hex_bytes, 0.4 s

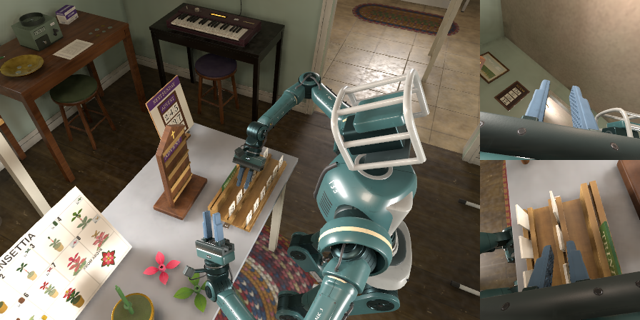R 8 1035 846, -25 82 -52, -90 0 44, 20. L -79 807 547, -8 -78 62, 72 -48 -51, 30. Base. Camera 1893, 0 73 68, 100 0 0

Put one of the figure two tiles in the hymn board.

76F8038D97F880080BD0D800800800800800800BA1800800800
